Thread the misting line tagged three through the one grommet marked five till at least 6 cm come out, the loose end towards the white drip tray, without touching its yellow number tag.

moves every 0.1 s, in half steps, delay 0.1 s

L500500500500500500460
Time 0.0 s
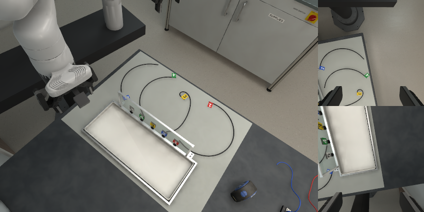C561 R455625318500600500426500433085e378534329 L518612409500600500574500567085e499526485

L502504494502496501460
L504510485505490504460
L509518471506482508460
L512526458510474510460
L514536442511464515460
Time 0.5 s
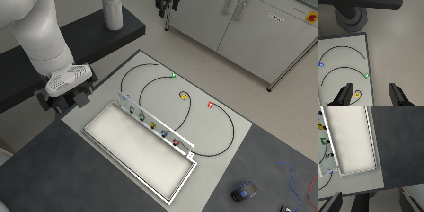C561 R455625318500600500426500433085e378534329 L520615405496600503566500575051e504528480

L516544430513458519500
L520550423512454523500
L522552417511450525500
L522552414508450525500
L521554411505452525500
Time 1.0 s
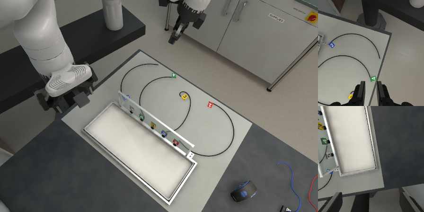C561 R455625318500600500426500433085e377534329 L525627384472596508528500596019e523545455

L523554410501450527500
L524556408498450527500
L526556405497450526500
L525556401494450526500
L527558401491452524500
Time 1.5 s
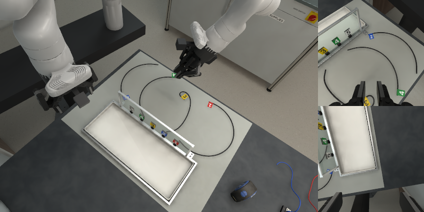C561 R455625318500600500426500433085e377534329 L530643358449585491481499598019e536568437

L530556400489454522500
L526558402488456521500
L524562408485458519500
L515562425486464514500
L505562447488472511500
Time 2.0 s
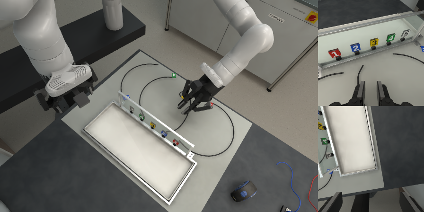C561 R455625318500600500426500433085e377534329 L536660332442572462444498583019e543590429

L500550469491480505500
L497538485493486502500
L498516493494492501500
L501506498
hold
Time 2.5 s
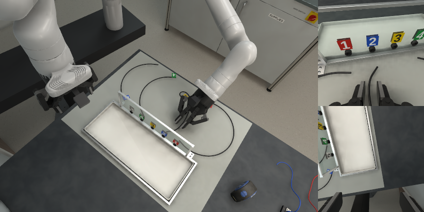C561 R455625318500600500426500433085e378534329 L535671325444567451434499575019e547597433

hold
hold
hold
L500500500
L498504499500498500500
L500506497500494500500e505502512
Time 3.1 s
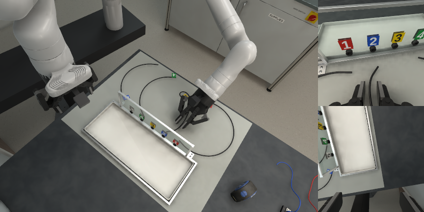C561 R455625318500600500426500433085e378534329 L536671325444567451433500575019e547597433

L503506497500494500500
L503506500500494500500
L500508497
L500508500
L500508500
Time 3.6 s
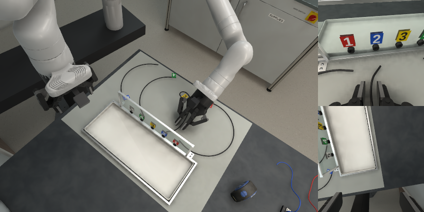C561 R455625318500600500426500433085e378534329 L536673325447567448430500572019e548597435

L500508500
L500508500
L500510500500500500481
L500500500
hold
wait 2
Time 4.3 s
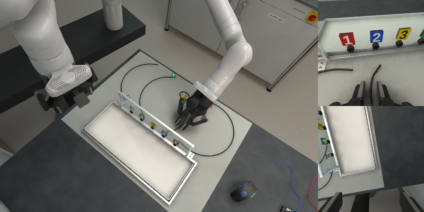C561 R455625318500600500426500433085e378534329 L536674325447567448430500572019e548597435

hold
hold
hold
hold
hold
L497480500500502500500
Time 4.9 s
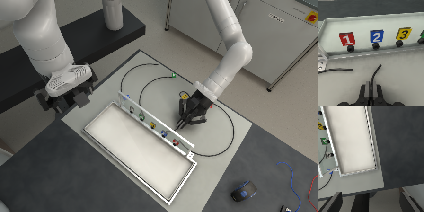C561 R455625318500600500426500433085e378534329 L536674325447567448430500572002e548597435

L496456502500506500500
L493426502500508500500
L489410504500512500500
L488392505500516500500
L485386509500518500500
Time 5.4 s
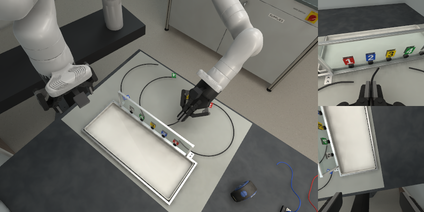C561 R455625318500600500426500433085e378534329 L534656326443567452436500576002e546591434

L475410521500518500500
L469446534502518501500
L470496540502514501500
L475534539500510500500
L478540539502508501500
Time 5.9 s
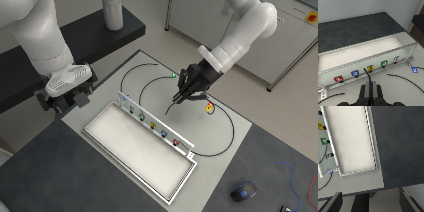C561 R455625318500600500426500433085e378534329 L527642333437567461447500585002e542582434

L481522539500508500500
L482510537500508500500
L482514537500508500500
L484516536500508500500
L483512533500506500500
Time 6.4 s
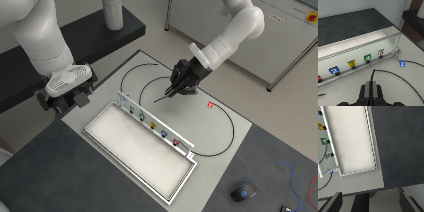C561 R455625318500600500426500433085e378534329 L522648344434567466454500589002e545580442

L492506519
L499502507
hold
hold
hold
hold
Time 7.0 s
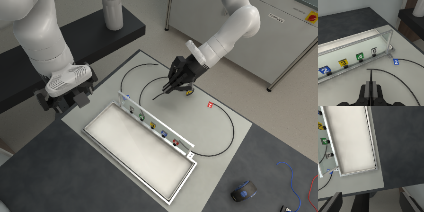C561 R455625318500600500426500433085e378534329 L520649347434567467455500590002e546579446

R502500510498500499500 L496502505494502498500
R505500522497500497500 L491506514487502494500
R508498540495500493500 L487508525479500491500
R511496553492500491500 L480510533475500490500
R512496570490498490500 L473514540472502487500
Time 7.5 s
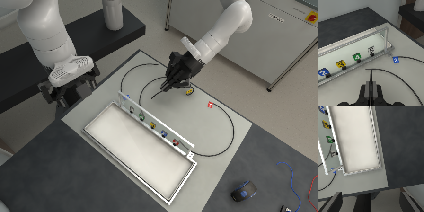C561 R456625324503600497426501433085e376533332 L518651351436566460457513589002e547576453

R516496581490498487500 L468520541472504487500
R517496584490500487500 L463528532483506496500
R517496584489500488500 L462536518498508506500
R517498584490500487500 L468540495513510513500
R516496581490500487500 L476540475526510516500
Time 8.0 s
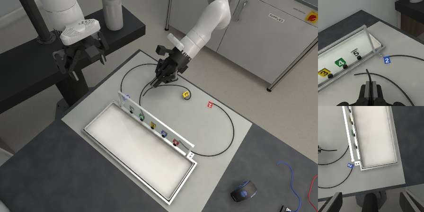C561 R461624346514598487426502432085e374527345 L509658359436562455462526589002e551578469

R514496571489498488500 L480536465529508516500
R512498561492498491500 L484530463525506513500
R508496543496500492500 L490522468518504510500
R505500525497500495500 L491516477513504506500
R503500513 L496508489
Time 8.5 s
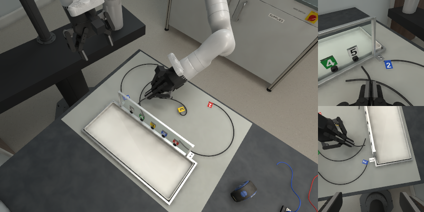C561 R464623363523595480427504432085e374526354 L505666350426562472466502594002e550588446

R501500506 L498502496
hold
hold
hold
L495498491
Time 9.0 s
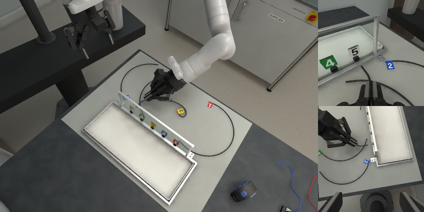C561 R464623364524595480427504432085e374525355 L504667349426562474467500594002e549589443

L488498483
L485500480
L490502484
L493500486
L490500490
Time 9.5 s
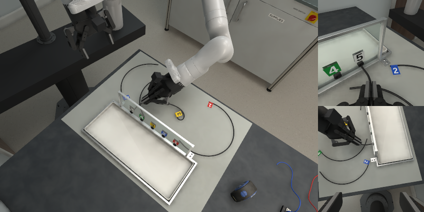C561 R464623364524595480427504432085e374525355 L502667345426562474466500594002e548590439

L490500490
L493500489
hold
L498500499
hold
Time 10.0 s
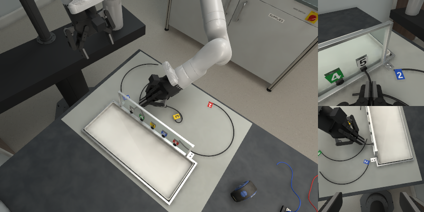C561 R464623364524595480427504432085e374525355 L500667343426562474467500594002e547590437

hold
L497500495
L493500489
L489500485
L487500487500498500500
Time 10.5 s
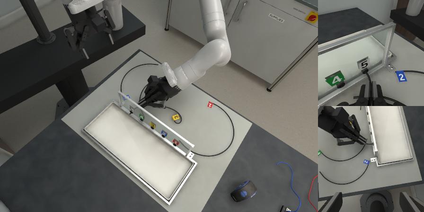C561 R464623364524595480427504432085e374525355 L499667341426562474467500594002e547590436

L487500487500492500500
L489500491500488500518
hold
L502500501
hold
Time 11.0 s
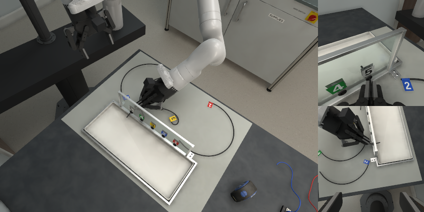C561 R464623364524595480427504432085e374525355 L496667339428562470461500592002e546589436

hold
hold
L500498500
L503492503
L509484508500504500500
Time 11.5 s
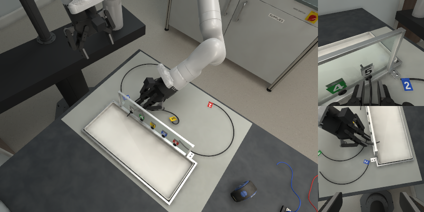C561 R464623364524595480427504432085e374525355 L496666339427562469461500592021e546588437

L519488508501512498500
L526500506501520496500
L527510504501528496500
L532510503502530494500
L530510504504528495500
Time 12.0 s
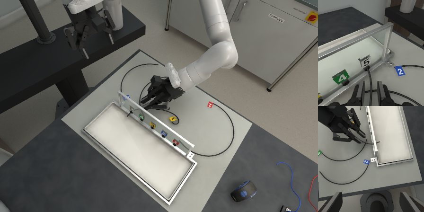C561 R464623364524595480427504432085e374525355 L503665341425564482477501597020e544591431

L526510503503524497500
L522512505501520496500
L513508503501516496500
L507502501
hold
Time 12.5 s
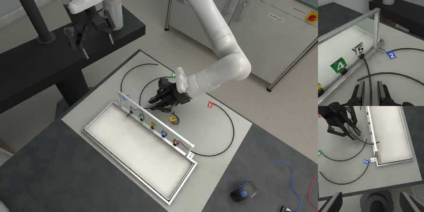C561 R464623364524595480427504432085e374525355 L509666342426567496495501600020e539600418

hold
L500502500500502500500
L500502500
hold
L500502500
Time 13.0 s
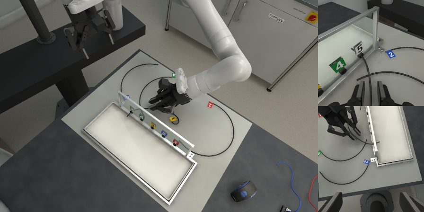C561 R464623364524595480427504432085e374525355 L509667342426567497496500600020e538601416

L500510500
L500520500500498500500
L498526499
L500522500500498500500
L500514500
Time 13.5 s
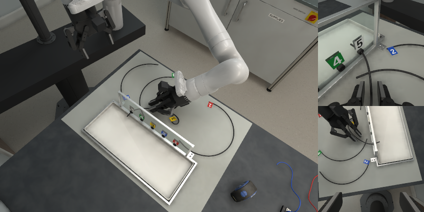C561 R464623364524595480427504432085e374525355 L509671342426567496495500600020e538603416

hold
hold
L498500499500500500479
hold
hold
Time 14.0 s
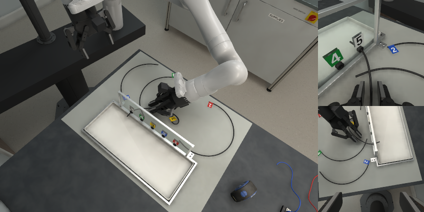C561 R464623364524595480427504432085e374525355 L509672342426567496495500600020e539604416

hold
hold
hold
hold
L496498502500492500500
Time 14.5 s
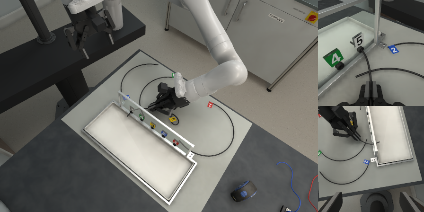C561 R464623364524595480427504432085e374525355 L509672342426567496495500600002e538604416

L491498505500484500500
L488496508500476500500e537468569
L484496507500472500500e538466580
L482494506498468499500
L479492503499466502500
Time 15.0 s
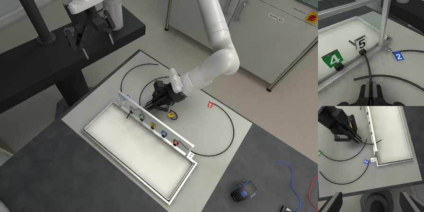C561 R464623364524595480427504432085e374525355 L505672343428567482476500597002e545597429

L476492501499466502500
L474494497500466500500
L471492491500466500500
L470492489500466500500
L476492488498472499500
